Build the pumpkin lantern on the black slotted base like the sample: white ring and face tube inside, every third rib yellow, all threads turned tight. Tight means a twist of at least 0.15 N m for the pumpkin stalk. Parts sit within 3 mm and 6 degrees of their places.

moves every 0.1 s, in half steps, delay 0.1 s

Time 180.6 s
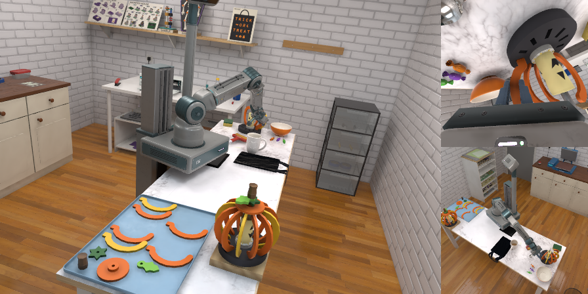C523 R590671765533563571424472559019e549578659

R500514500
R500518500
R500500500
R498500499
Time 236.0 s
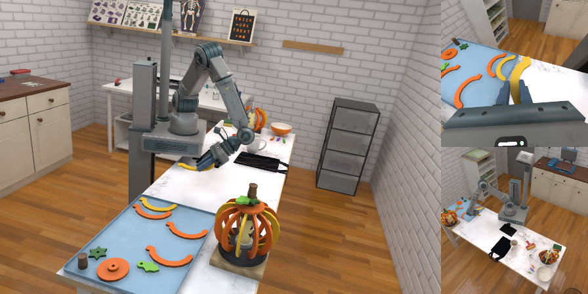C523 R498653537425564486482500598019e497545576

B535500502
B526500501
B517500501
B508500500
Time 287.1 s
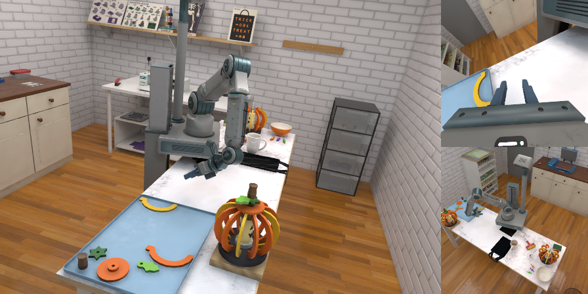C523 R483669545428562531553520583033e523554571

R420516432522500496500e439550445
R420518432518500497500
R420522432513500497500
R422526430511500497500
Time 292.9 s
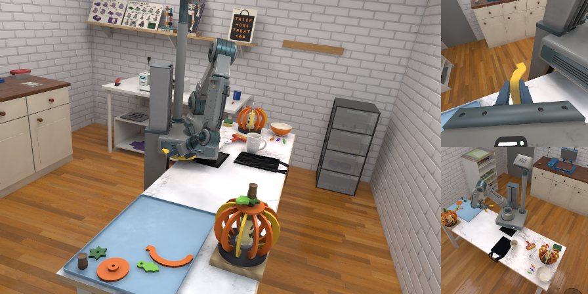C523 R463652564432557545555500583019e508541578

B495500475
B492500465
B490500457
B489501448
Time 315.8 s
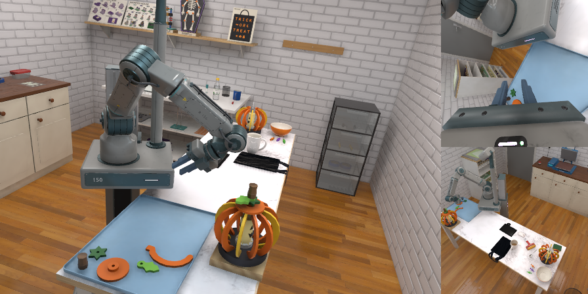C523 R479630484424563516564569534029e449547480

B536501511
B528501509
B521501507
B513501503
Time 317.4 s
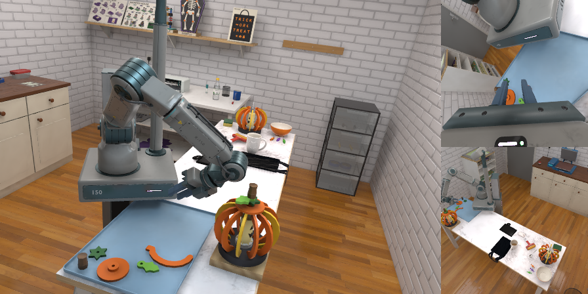C523 R478642462428563528567556548029e449554453

R475556476532504490500
R479556478532504488500
R480556476532504488500
R480556476532504488500
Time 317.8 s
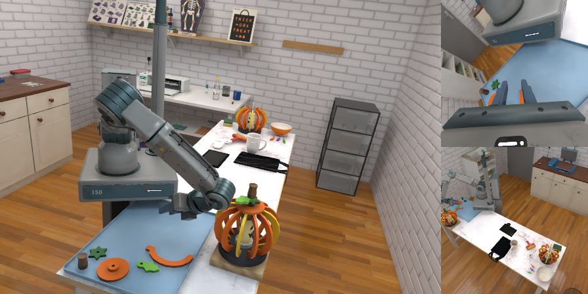C523 R473654457434560545573537558029e443566442

R483556479532504490500e474580459
R485558479532504490500
R485560479532504488500
R486562482530504490500
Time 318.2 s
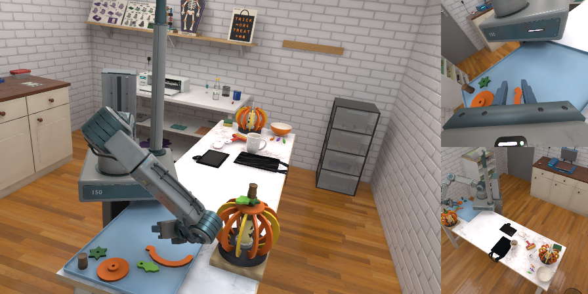C523 R470667452440551561577517562029e437583433

R488564484525504492500
R493556490516502496500
R497544495
R500524500
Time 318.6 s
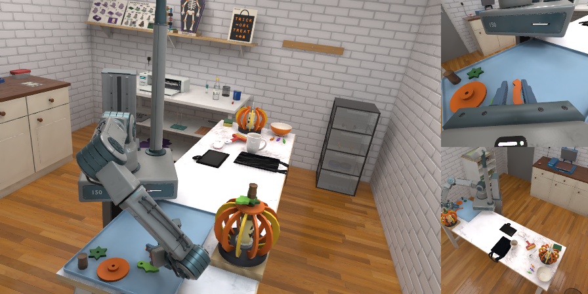C523 R467680449444542572579501561029e436599429

Re496508499
hold
hold
hold
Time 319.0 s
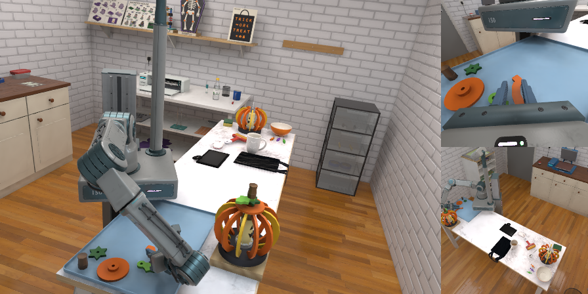C523 R467683449444542571579501562029e436602429

hold
R500502500
R500506500501500498500
R500508500
R500508500
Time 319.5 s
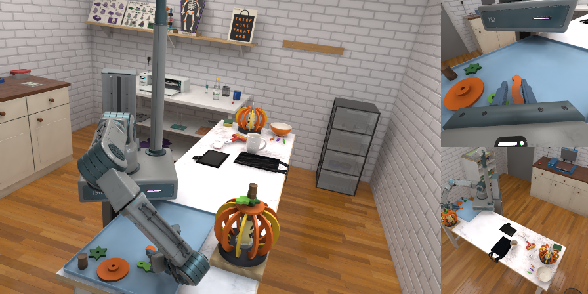C523 R468684449444542571579500562029e436602429

R502508501500502500500
R502510501
R500510500
R499510502
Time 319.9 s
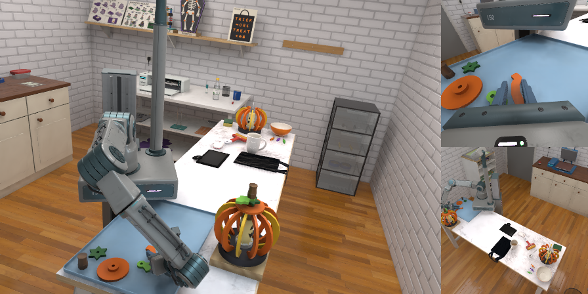C523 R468685449445542572579500561029e436604429

R499510502
R500510500
R500510500
R500510500
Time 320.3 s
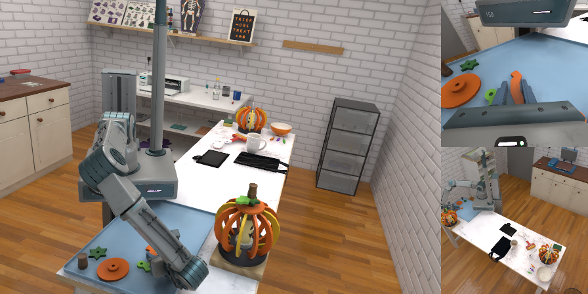C523 R468688449445542572579500561029e437605429

R500500500
hold
hold
hold
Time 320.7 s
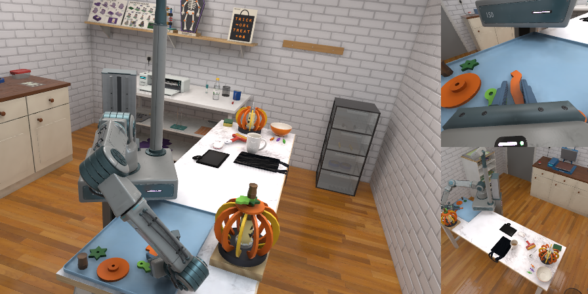C523 R468688449445542572579500561029e437605429

hold
hold
R500496500
R500494500500500500471
hold
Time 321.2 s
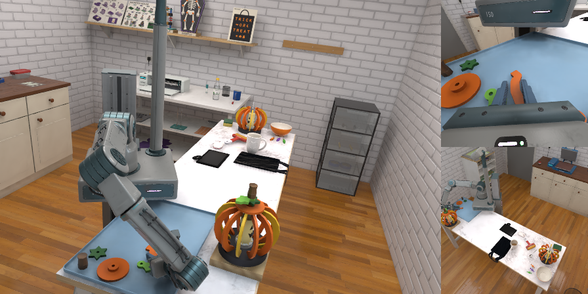C523 R468687449445542572579500561029e437605429

R500498500
hold
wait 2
R498476499
R496450499501498498500
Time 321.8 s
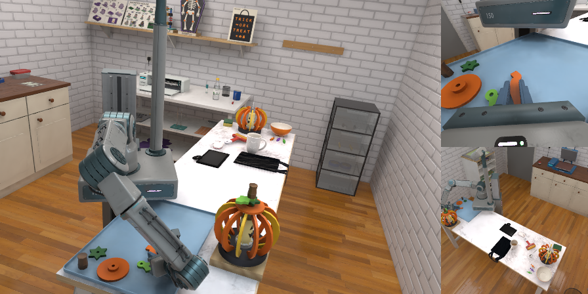C523 R468687449445542572579500561019e437604429

R482440491497488495500
R468446483494476490500e478446504
R465458478495470488500e481442509
R465468478496466486500e500436515
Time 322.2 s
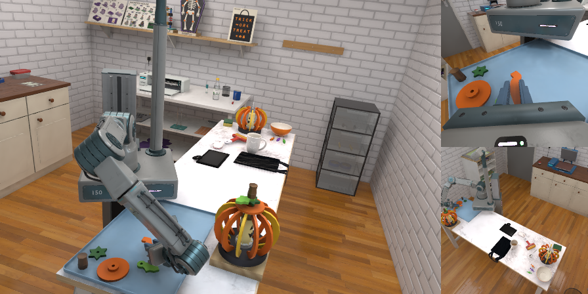C523 R464676447440546566573498568019e433594430

R469476479496464486500e501438517
R471478479496466484500
R469478479498466485500
R469480479500464484500
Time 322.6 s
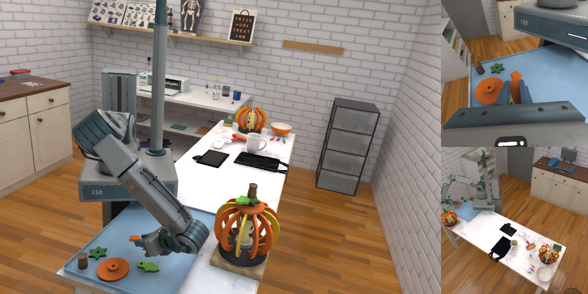C523 R457670442431555548554493584019e432581433

R469480479500466484500
R469480477502466484500
R469482477502466486500e463468512
R471482479504466487500
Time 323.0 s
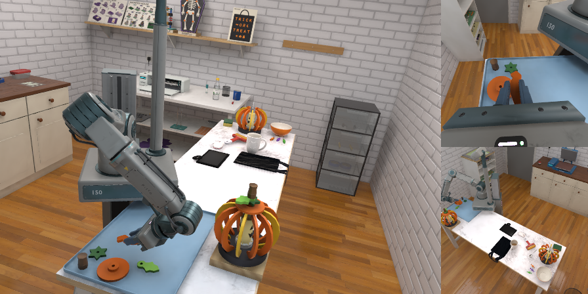C523 R450666437429563530529488595019e426572436

R469482479506464485500
R471482479506464485500
R471482479508466488500
R471482479510466488500e451472517
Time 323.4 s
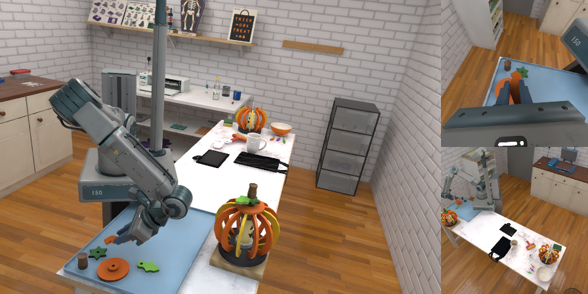C523 R444662432430571513501482598019e417565439

R469482479510466486500
R469482479510466488500
R471482479511466491500
R472482480513466491500
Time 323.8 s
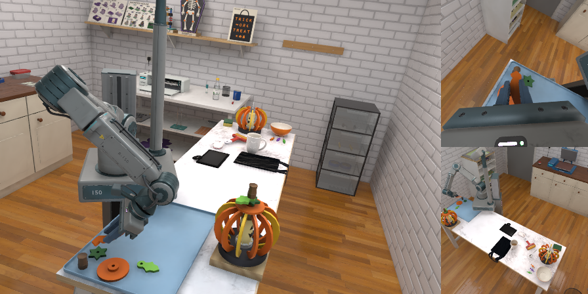C523 R437658428436576501474476594019e407559443

R470482481513466491500e450482523
R470482481515466492500
R470482481515466492500
R472482482514466494500
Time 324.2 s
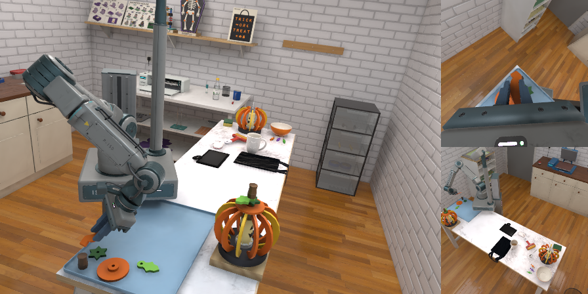C523 R431654423442581493449470581019e397555448

R469482483516464496500
R470482481515464498500e460492524
R470482481515466498500
R469482483517466499500
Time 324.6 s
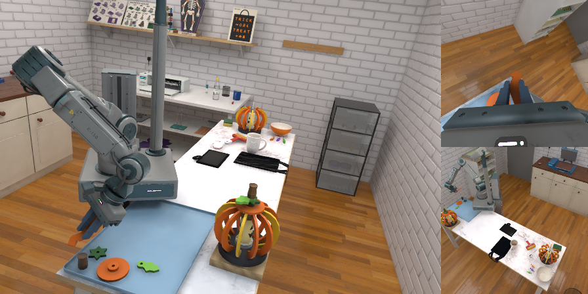C523 R425650419447584487429464560019e388551454

R469482483516466500500
R469480483516466502500
R469480483515466504500e471498521
R469482483515464504500
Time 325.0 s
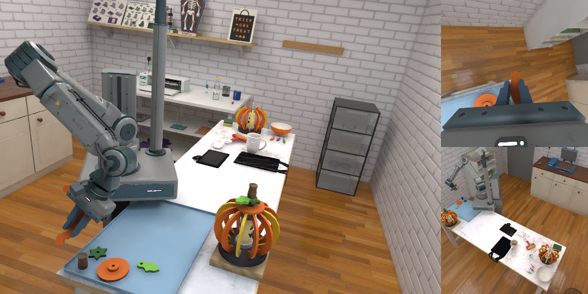C523 R418646415450586485416458536019e381549460

R470482481515464504500
R470480481515466506500
R468480483514466508500
R468480483514466510500
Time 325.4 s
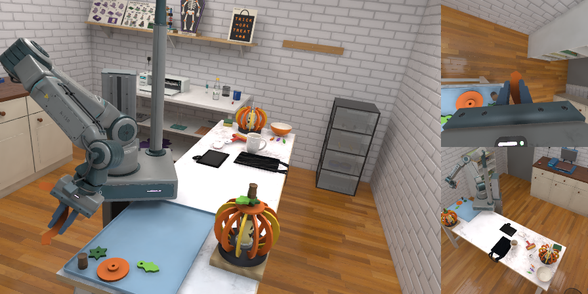C523 R412642411452586481412452508019e376549465

R468480481512466510500e481498517
R468480481512466510500e478498519
R462478479511466511500e481496522
R460474478509468513500e485492525
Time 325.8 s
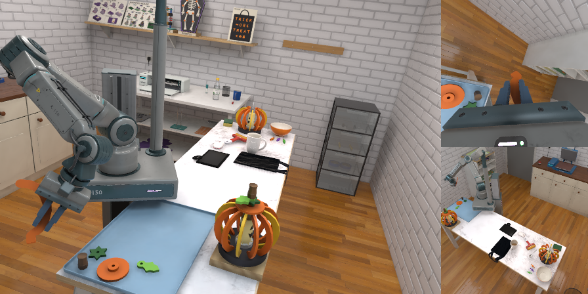C523 R405638407451584477418447480019e371548469

R461474477506476508500
R464478480505486505500
R476488489
R493496496
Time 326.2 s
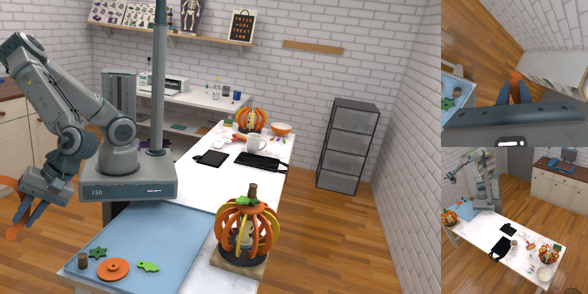C523 R397632402450582472427443463019e368546474

hold
hold
hold
B499500502
B494500508
